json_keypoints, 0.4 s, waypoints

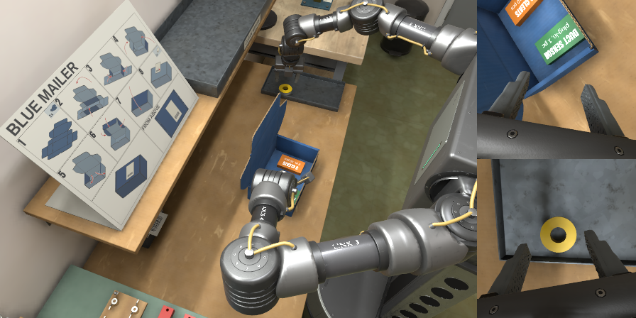R 665 -389 75, 10 -22 -97, -91 -41 0, 67. L 441 166 149, 17 -46 -87, -62 64 -45, 64. Base. Camera 269 705 1073, 29 -52 -80, -87 -50 0
{"right": {"points": [653.5, -362.4, 191.0, 705.1, -371.3, 74.5, 625.4, -407.0, 74.7]}, "left": {"points": [420.1, 220.4, 253.8, 414.4, 192.6, 129.8, 466.8, 138.8, 168.1]}, "base": [0.0, 0.0, 0.000]}

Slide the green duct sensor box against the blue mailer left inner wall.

{"right": {"points": [653.4, -362.8, 190.7, 704.9, -371.7, 74.2, 625.2, -407.4, 74.4]}, "left": {"points": [426.4, 163.9, 253.7, 423.4, 168.5, 125.5, 461.7, 91.6, 153.8]}}
